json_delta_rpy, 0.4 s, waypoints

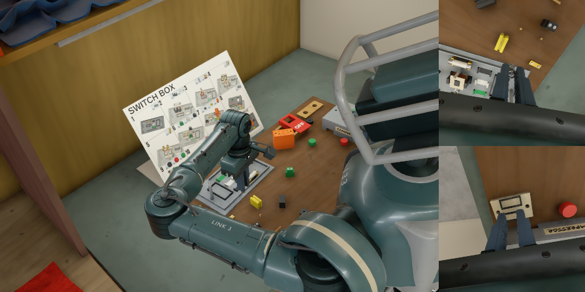R 297 -357 58, 0 0 -100, 99 10 0, 16. L 444 32 111, -1 0 -100, -18 98 0, 10. Base. Camera -182 577 957, 61 -47 -64, -68 -72 -12

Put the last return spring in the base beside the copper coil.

{"right": {"position": {"x": 0.0, "y": 0.0, "z": 0.1}}, "left": {"position": {"x": 76.1, "y": -88.7, "z": -6.1}, "rotation": {"roll": -0.2, "pitch": -0.6, "yaw": -5.1}, "grip": 0.07}, "base": {"forward": -0.2, "left": -0.2, "turn_left": 0.0}}
